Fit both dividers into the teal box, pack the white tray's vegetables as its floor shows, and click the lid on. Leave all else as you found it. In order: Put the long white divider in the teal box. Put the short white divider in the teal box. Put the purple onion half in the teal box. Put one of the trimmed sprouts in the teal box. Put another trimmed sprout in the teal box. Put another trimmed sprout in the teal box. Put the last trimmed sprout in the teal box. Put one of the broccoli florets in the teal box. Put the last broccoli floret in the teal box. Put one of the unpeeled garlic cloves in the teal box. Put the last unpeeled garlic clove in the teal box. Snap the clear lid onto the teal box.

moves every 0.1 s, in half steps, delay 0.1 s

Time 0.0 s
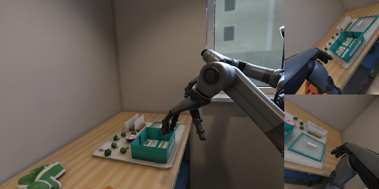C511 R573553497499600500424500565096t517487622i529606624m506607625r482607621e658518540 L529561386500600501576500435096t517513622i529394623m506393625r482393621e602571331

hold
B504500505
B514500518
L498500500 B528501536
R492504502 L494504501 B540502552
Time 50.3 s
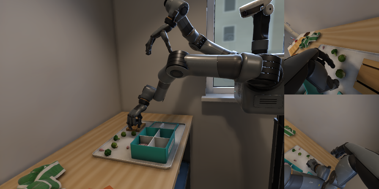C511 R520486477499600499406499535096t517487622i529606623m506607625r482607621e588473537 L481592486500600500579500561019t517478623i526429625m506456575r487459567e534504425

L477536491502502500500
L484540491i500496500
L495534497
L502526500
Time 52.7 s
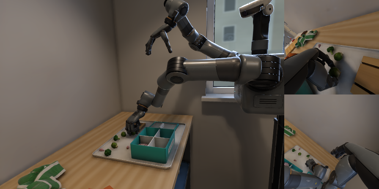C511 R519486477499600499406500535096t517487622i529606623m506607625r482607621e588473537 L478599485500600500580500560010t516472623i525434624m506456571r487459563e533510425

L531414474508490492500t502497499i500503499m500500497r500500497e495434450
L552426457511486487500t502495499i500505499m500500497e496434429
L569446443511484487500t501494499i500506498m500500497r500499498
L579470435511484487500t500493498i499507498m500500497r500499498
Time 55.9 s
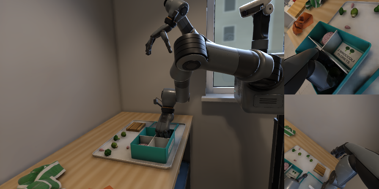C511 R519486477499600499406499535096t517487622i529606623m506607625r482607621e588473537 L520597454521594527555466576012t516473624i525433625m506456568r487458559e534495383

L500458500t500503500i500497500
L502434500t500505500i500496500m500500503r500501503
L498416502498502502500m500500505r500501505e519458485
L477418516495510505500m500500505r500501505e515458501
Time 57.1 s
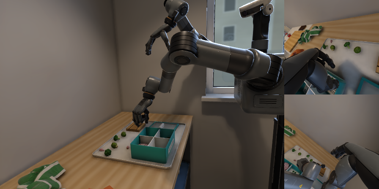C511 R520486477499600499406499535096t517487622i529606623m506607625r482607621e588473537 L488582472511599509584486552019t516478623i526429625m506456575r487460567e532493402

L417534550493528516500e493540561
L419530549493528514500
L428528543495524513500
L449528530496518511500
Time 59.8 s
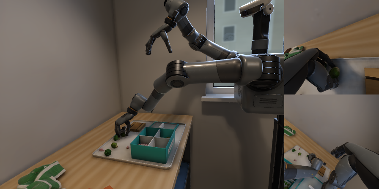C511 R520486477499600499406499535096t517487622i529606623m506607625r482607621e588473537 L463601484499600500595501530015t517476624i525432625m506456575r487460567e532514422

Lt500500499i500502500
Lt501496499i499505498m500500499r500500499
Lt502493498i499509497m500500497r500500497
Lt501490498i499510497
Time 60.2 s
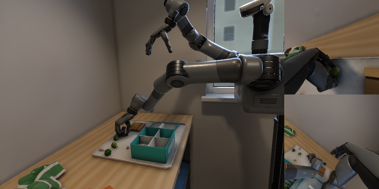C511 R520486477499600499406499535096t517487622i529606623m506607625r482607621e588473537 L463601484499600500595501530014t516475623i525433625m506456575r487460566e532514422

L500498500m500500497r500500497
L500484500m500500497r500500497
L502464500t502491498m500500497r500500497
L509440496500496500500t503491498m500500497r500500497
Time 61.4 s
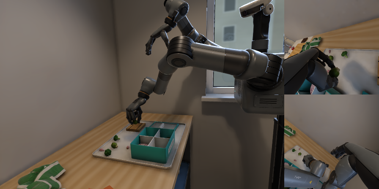C511 R519486477499600499406500535096t517487622i529606623m506607625r482607621e588473537 L485580472506600497586496550009t517472623i525436624m506456564r487458557e533492407

L588500447496478491500e507476470
L590502447496478491500e507480468
L591500448494480493500e507484470
L587500449494480493500e508486472
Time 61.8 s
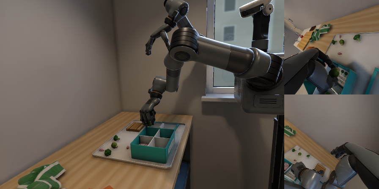C511 R519486477499600499406500535096t517487622i529606623m506607625r482607621e588473537 L504580461512599496577493564010t517472623i525437624m506455563r486457557e534487399

L580502453494480491500e506488474
L561500463496484493500
L544500476497490497500
L524502486
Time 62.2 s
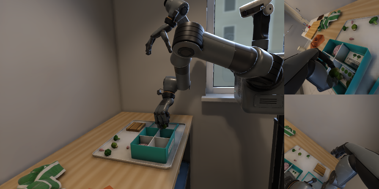C511 R520486477499600499406499535096t517487622i529606623m506607625r482607621e588473537 L521579452517598496567491573010t517472623i525437624m506455563r486457557e536485394

hold
L502502500500500498500
L500500500
L500502500
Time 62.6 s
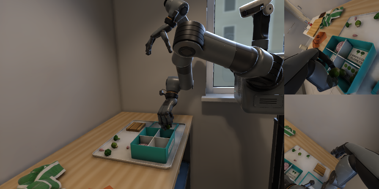C511 R519486477499600499406499535096t517487622i529606623m506607625r482607621e588473537 L524580450518598495566491575010t517472623i525437624m506455563r486457557e536484393

L502520500500498498500
L506542499499498496500
L504554499
L500554500
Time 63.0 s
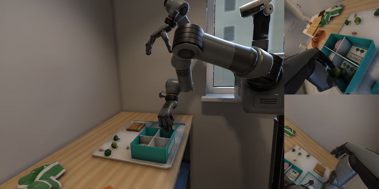C511 R520486477499600499406499535096t517487622i529606623m506607625r482607621e588473537 L525584450520598495565491575010t517472623i525437624m506455563r486457557e535487394

L500544500
L502528500
L502512500
L500504500
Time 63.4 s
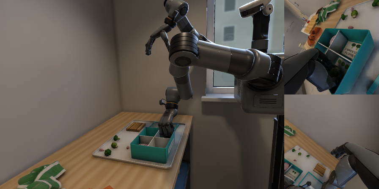C511 R519486477499600499406499535096t517487622i529606623m506607625r482607621e588473537 L525594450520598495565491575010t517472623i525437624m506455563r486457557e533492397

hold
hold
L500498500t501493499i499506499
Lt501498500i500502500
L500496500t500501500i500499500
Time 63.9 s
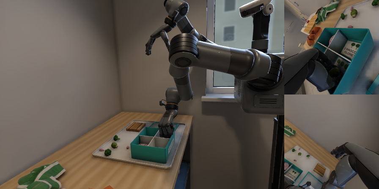C511 R519486477499600499406499535096t517487622i529606623m506607625r482607621e588473537 L525594450520598495565491575010t517472623i525437625m506455563r486457557e533493397

L500492500t500501500e503490503
L502474500t500502500i500498500
L500454500t500502500i500498500
L492432500500508502500t500504500i500497500
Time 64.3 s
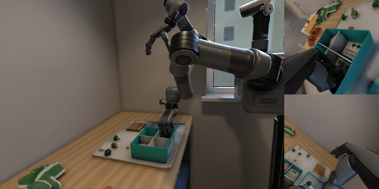C511 R519486477499600499406500535096t517487622i529606623m506607625r482607621e588473537 L525592450520598495565491575013t516474623i525434625m506455563r486457557e533490396

L479424499502516502500
L455448500503526503500t500502500i500497500m500501503r500501503
L434476501503534503500m500501507r500501505
L425498503505536503500i500498500m500502507r500501505e505500476
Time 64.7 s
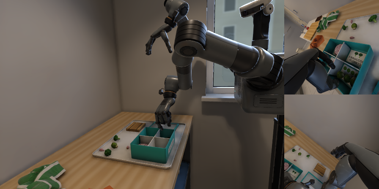C511 R520486477499600499406499535096t517487622i529606623m506607625r482607621e588473537 L518577450517598494576491565018t516478623i526431625m506456565r487458558e537484388

L423506503507538505500m500500507r500501505e504504474
L422508501506538507500t501501500i500499500m500500505r500501505e502510475
L422508501505538505500r500501504e501512477
L424508501507538505500e501512477
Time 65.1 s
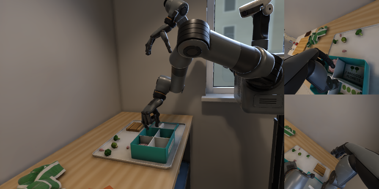C511 R519486477499600499406500535096t517487622i529606623m506607625r482607621e588473537 L503578450513599493590491544018t516478623i526430625m506457573r487459564e537485385

L422508501507538505500m500499501
L422510501505536505500
L422508501506538507500r500500501
L422508501508538506500
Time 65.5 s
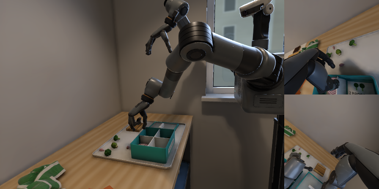C511 R519486477499600499406499535096t517487622i529606623m506607625r482607621e588473537 L486580450509599494598492517019t517479623i526429625m506456575r487459566e537488381

L422508501507538505500e498516492
L422510501507538505500e494518501
L422512501507538505500e493520504
L428524500507538505500e490526509
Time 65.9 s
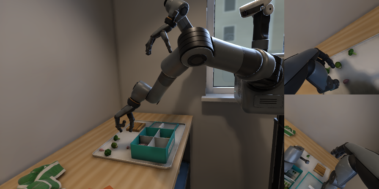C511 R520486477499600499406499535096t517487622i529606623m506607625r482607621e588473537 L469581450504600496599496488019t517479623i526429625m506456575r487459567e536492379

L439538502507534505500e487532515
L461546501505524505500
L482544500505514503500
L494528501502506502500
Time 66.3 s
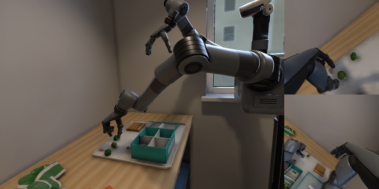C511 R519486477499600499406499535096t517487622i529606623m506607625r482607621e588473537 L456588450500600499593499464019t517479623i526429625m506456575r487459567e534498382

hold
hold
hold
L495518503t500503500i501497500
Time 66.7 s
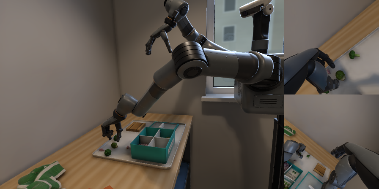C511 R520486477499600499406499535096t517487622i529606623m506607625r482607621e588473537 L455592450500600500592500461019t517479623i526429625m506456575r487459567e533501383

L489534507502502498500t500504500i501496500
L491540506
L497534503500500500500
L500526500
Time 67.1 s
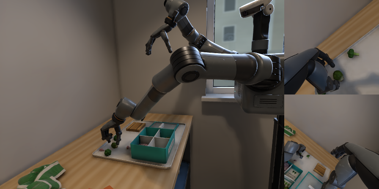C511 R519486477499600499406499535096t517487622i529606623m506607625r482607621e588473537 L454597451501600500592499461024t517482623i526426625m506456575r487459567e532505385

L500516500
hold
hold
hold
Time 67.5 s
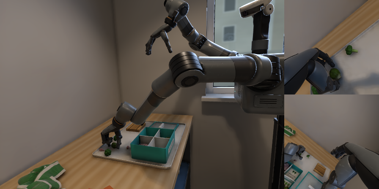C511 R520486477499600499406499535096t517487622i529606623m506607625r482607621e588473537 L453602451500600500592500461025t517482623i526425625m506456575r487459567e531508386

Lt500497500i500503500
Lt500495500i500505500
hold
Lt500496500i500505500
Lt500497500i500505500
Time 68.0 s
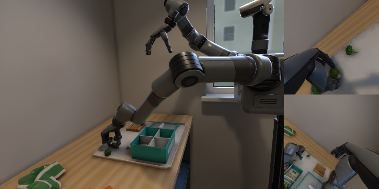C511 R519486477499600499406499535096t517487622i529606623m506607625r482607621e588473537 L453602451500600500592500461019t517478623i526429625m506456575r487459567e531508386

Lt500497500i500505500
Lt500501500i500501500
Lt500497500i500504499r500500499
Lt500493499i499507498m500500497r500500497
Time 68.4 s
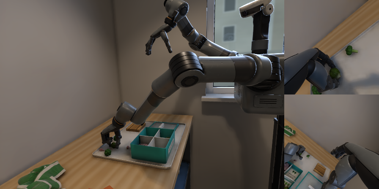C511 R519486477499600499406499535096t517487622i529606623m506607625r482607621e588473537 L453602451500600500592500461017t517478623i525433625m506456575r487459567e531508386

Lt501490498i499510497
L502498500m500500497r500500497
L502482502t501489498i499510498m500500497r500500497
L504460501500502500500m500500497r500500497e505468495
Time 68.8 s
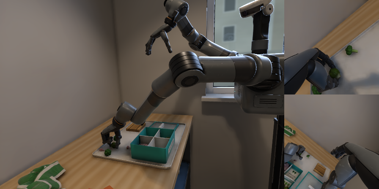C511 R519486477499600499406499535096t517487622i529606623m506607625r482607621e588473537 L454601451500600500592500461013t517475623i525435624m506456572r487459564e531508386

L512436499498510502500m500500497r500500497e511452483
L529420500499520504500t502490498i499509497m500500497r500500497e519442467
L555422498499528506500e527446449
L577436497498534509500m500500497r500499497e535454437
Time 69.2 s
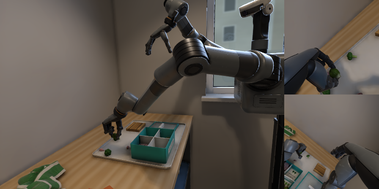C511 R519486477499600499406500535096t517487622i529606623m506607625r482607621e588473537 L458587452498600500588502452012t516474623i525436625m506456568r487459560e534499382

L593460495496536509500e538470434
L604482497498538509500m500500497e538486434
L610496497497538507500r500499499e537494438
L610498497497538507500e537498444
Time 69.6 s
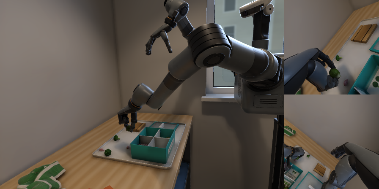C511 R520486477499600499406500535096t517487622i529606623m506607625r482607621e588473537 L478579451490600499571507430012t516474623i525436624m506456565r487458557e542492367

L610502495497538507500e537500448
L610502495498538509500
L608502496498536509500
L601502495497534507500
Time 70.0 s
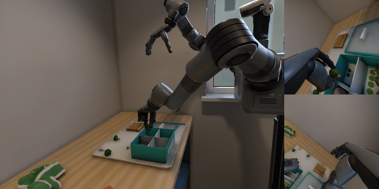C511 R519486477499600499406500535096t517487622i529606623m506607625r482607621e588473537 L501579450483599501549509413011t516474623i525437624m506456564r486458557e550492356

L581502496497528505500
L557502497498518502500
L529504500
L508502500500502498500
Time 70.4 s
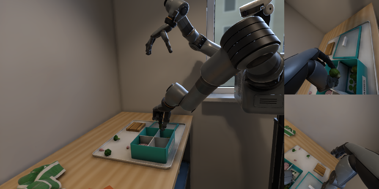C511 R520486477499600499406499535096t517487622i529606623m506607625r482607621e588473537 L516579450480598503533510406011t516474623i525437624m506456564r486458557e557493349

hold
hold
L500504502501510506500
L499508504501518514500
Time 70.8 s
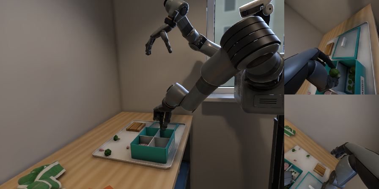C511 R519486477499600499406500535096t517487622i529606623m506607625r482607621e588473537 L516579450480598503532510406011t516474623i525437624m506456564r486458557e557493349

L499508504504522518500
L499508504504522518500
L497508503504522518500
L497510505504520516500
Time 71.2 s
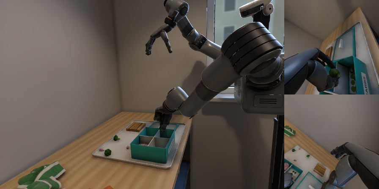C511 R519486477499600499406499535096t517487622i529606623m506607625r482607621e588473537 L516581451469595509515514402011t516474623i525437624m506456564r486458557e557497347

L498526502502512510500
L500542502
L500552500
L500552500
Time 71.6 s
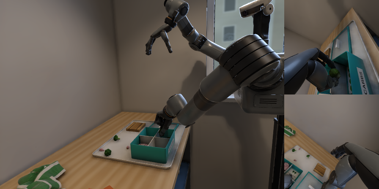C511 R520486477499600499406499535096t517487622i529606623m506607625r482607621e588473537 L515588451464593513506516402011t516474623i525437624m506456564r486458557e556503347

L500540500
L500528500
L500514500
hold
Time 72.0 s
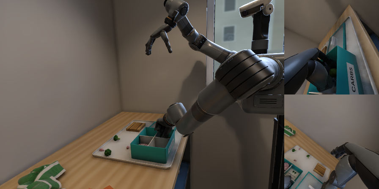C511 R519486477499600499406499535096t517487622i529606623m506607625r482607621e588473537 L515596451465593513507516402011t516474623i525437624m506456564r486458557e554510347

Lt502490498m500499499
hold
Lt502492499i500506499
L500498500t500498500i500502500m500501501
Lt500501500i500499500m500501501
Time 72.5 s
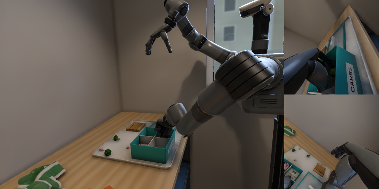C511 R519486477499600499406499535096t517487622i529606623m506607625r482607621e588473537 L515596451464593513507516402012t517474623i525436624m506455563r486458557e554511347

L500496500t500502500
L500492500t500502499i500499499
L502476500t500502500i500498500
L502458500t500503500i500497500
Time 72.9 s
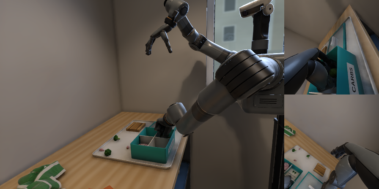C511 R519486477499600499406499535096t517487622i529606623m506607625r482607621e588473537 L515595451464593513507516402014t517476623i525435624m506456564r486458557e554510347

L498434500i500496500m500500502r500501501
L491420504500498498500m500500506r500501505
L466430514499494494500i500497500r500502506e495430524
L436454525496488493500m500500506r500502506
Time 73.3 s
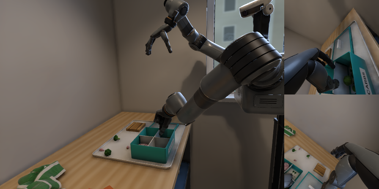C511 R519486477499600499406499535096t517487622i529606623m506607625r482607621e588473537 L514582452465593513507517402019t517479623i526431624m506456566r487458558e557500347

L413484530496484493500m500500505r500501505
L405512532496484491500m500500504r500500504
L403524532496484491500m500500503
L405524534496484493500
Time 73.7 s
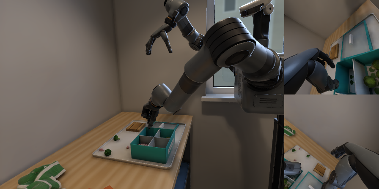C511 R519486477499600499406499535096t517487622i529606623m506607625r482607621e588473537 L498578457470595507518513403020t517479623i526429624m506456573r487460565e548491359

L407524534498484492500
L407524534498484492500
L403526534496484491500
L407528534496484491500
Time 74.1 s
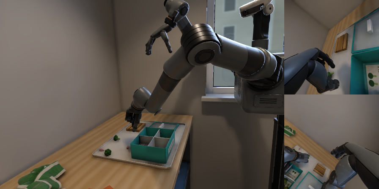C511 R520486477499600500406499535096t517487622i529606623m506607625r482607621e588473537 L477583463476597502530509405020t516479623i526429624m506456575r487460567e538490378

L422522528499486494500
L439518520499490496500e490516582
L447514518499492496500e490534556
L458518514500492498500e487544534
